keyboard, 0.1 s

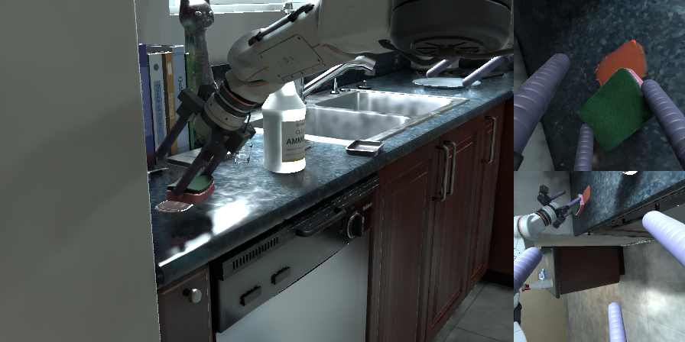R 362 119 1130, -83 50 -26, -4 41 91, 116. L -134 278 945, -57 78 25, 71 32 63, 85. Camera 349, -1 28 96, 100 2 0

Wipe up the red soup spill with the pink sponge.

L> d10 f2 w2 x1
